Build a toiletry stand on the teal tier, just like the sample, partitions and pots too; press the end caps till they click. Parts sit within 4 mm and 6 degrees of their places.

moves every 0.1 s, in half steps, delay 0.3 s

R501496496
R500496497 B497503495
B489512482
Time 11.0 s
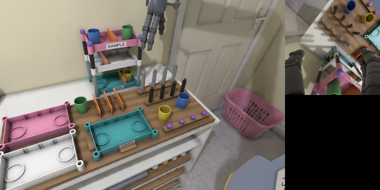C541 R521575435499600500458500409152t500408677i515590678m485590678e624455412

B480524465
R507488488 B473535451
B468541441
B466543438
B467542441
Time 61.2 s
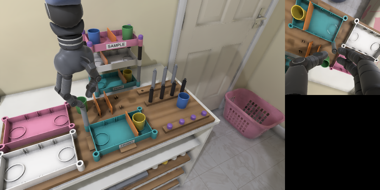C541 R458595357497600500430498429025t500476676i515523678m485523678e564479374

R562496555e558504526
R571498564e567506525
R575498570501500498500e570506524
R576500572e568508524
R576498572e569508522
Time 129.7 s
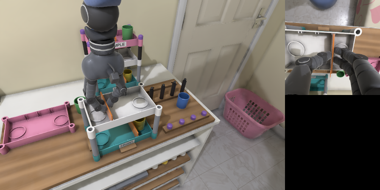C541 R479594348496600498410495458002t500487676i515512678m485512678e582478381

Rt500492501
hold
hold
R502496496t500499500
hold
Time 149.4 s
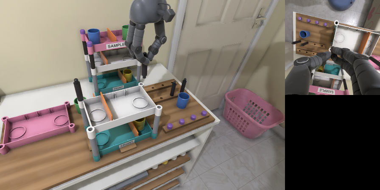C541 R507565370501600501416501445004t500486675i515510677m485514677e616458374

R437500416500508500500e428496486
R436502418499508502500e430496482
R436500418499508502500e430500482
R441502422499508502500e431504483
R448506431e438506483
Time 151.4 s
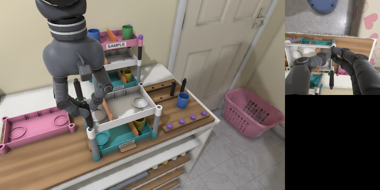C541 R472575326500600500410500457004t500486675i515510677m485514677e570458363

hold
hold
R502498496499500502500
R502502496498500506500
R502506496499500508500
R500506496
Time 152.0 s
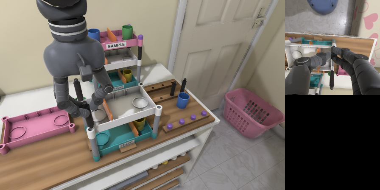C541 R472576326500600500410500457004t500486675i515510677m485514677e570458363

R499506497
R499508497
R499508497i500493497m500485493
R502508496
R502508496
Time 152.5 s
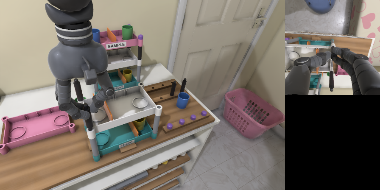C541 R472578326496600499410496457004t500486675i515510677m485514677e572460366

R501510498
R501508498
hold
R500498496t500514494i500491497m500484493
hold
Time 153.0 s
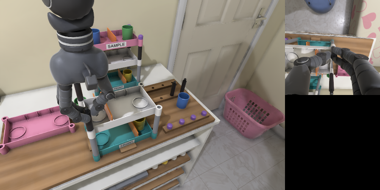C541 R472581326496600499410496457004t500486675i515510677m485513677e571462367

hold
R501498498
hold
hold
Rt500509496i500495498m500490496
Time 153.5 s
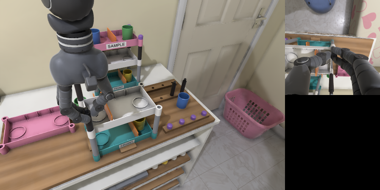C541 R472581326496600499410496457003t500486675i515510677m485513677e571462367

Rt500502500i500499500m500498500
Rt500499500i500501500m500501500
Rt500498500i500503500m500502500
Rt500497500i500504500m500503500
Rt500493500i500510500m500506500
Rt500493500i500513501m500508500
hold
Rt500498501i500505501m500503501
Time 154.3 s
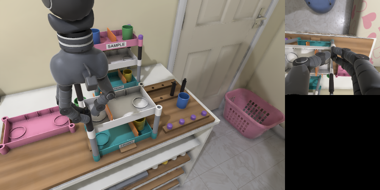C541 R472581326496600499410496457010t500482676i515512677m485517678e571462367

Rt500499501
hold
Ri500499500
R502490496
R502470496
R500452496
R499444497
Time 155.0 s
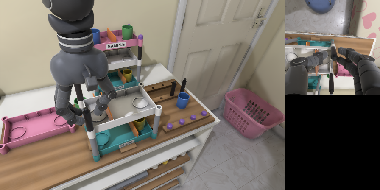C541 R472581326496600499410496457025t500476677i515524678m485523679e571462367

R501448498e515478489
R505464504e516484493
R514480512e520494504
R527494524e529504514
R538504535e538510522
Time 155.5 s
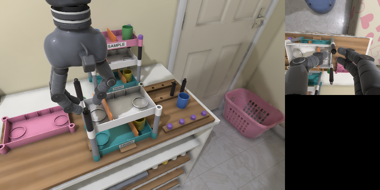C541 R472570326496600499410496457025t500476677i515523678m485523679e575457365

R546512545e550516527
R556516553501500498500e557518530
R565520559e564522533
R567522564e571524533
R570526567501500498500e571526531
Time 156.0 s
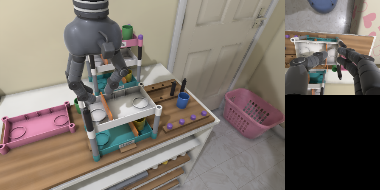C541 R480569334496600499410496457025t500476677i515523678m485523679e585457369

R570526567e570528529
R570528566e568532528
R570528566502500496500e569530526
R570526567e569530522
R568526567e568532519
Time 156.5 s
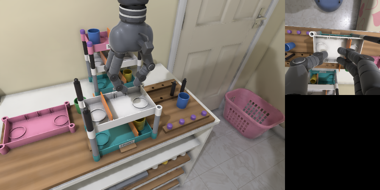C541 R499576353497600499410497457025t500476677i515523678m485523679e605464377

R570526567e569534517
R570526567e567534515
R570526567e566536512
R570526567502502496500e563536511
R570528566e559536509
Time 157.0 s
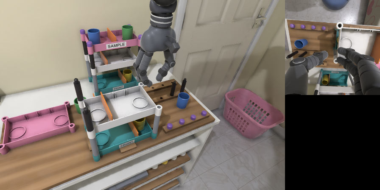C541 R519585373498600499410498457025t500476677i515523678m485523679e625472383

R570528567e562538508
R570526567e560538505
R570526566e558538502
R567526564e553538502
R562524560e547536502
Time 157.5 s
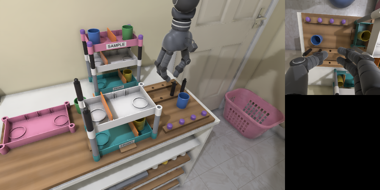C541 R538593392499600499410499457025t500476677i515523678m485523679e644482385

R554522552e539532501
R545520542e528528501
R537516532
R525514523503500499500
R513520510
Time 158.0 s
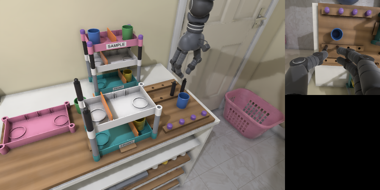C541 R555601409499600499410499457025t500476677i515523678m485523679e659491385

R503520499
R500510496
hold
hold
hold
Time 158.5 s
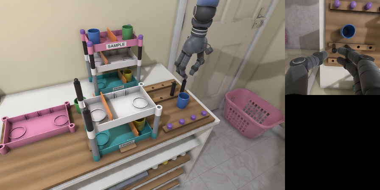C541 R562607416500600500409500458025t500476677i515523678m485523679e663496386

hold
hold
R499496497
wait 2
R500510496
R500524496
R500532496e496526509
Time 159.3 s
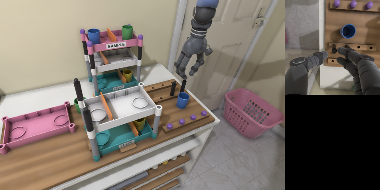C541 R562608416500600500409500458025t500476677i515523678m485523679e662496386

R499534497e499538513
R499528497e500534511
R500520496
R500510496
hold
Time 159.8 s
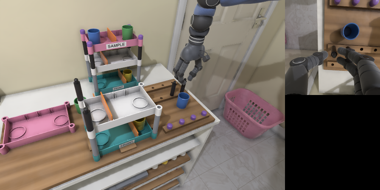C541 R562616416500600500409500458025t500476677i515523678m485523679e662500388

hold
Rt500505500i500496500m500495500
Ri500490500m500494500
Rt500506500i500495500m500494500
Rt500506500i500495500m500494500
Rt500503499i500498499m500497499
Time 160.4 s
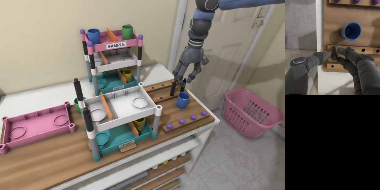C541 R562618416500600500409500458023t500477677i515522678m485522679e662503388

Rt500511496i500490497m500490497
Rt500518491i500485494m500485493
Rt500515494i500488496m500488495
R502492496m500488495
R502474496t500513495i500492497
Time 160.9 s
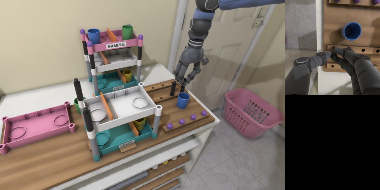C541 R562618416500600500409500458008t500484676i515514677m485515678e662503388

R499456497t500512495m500489496
R499440497
R500434496t500511495i500493497m500490496e501476492
R494436493
R486444488t500510496i500494498m500491497
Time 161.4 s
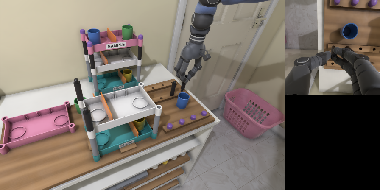C541 R562612416500600500409500458005t500486676i515512677m485514678e663502387

R473448480
R459446473t500509496
R444444462e451458499
R435444454e442454498
R426444448e438456498
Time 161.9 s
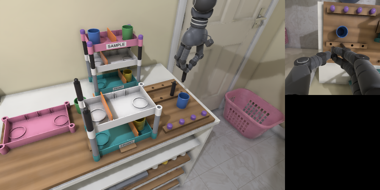C541 R557596413500600500409500457005t500486676i515512677m485515678e662495386

R425450446e436460498
R421452444e429446488
R421454444t500510496i500492497m500490496e426436480
R421454444500500500500t500512495i500491497m500488496e427446483
R423456445i500491496m500488495e430462486
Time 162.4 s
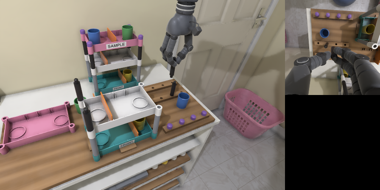C541 R538582400500600500409500457005t500486676i515512677m485514678e646482385

R428464449e437474489
R436470456e445480493
R447476461i500492497m500489496e453486494
R457486467e460494497
R472502478e473504502
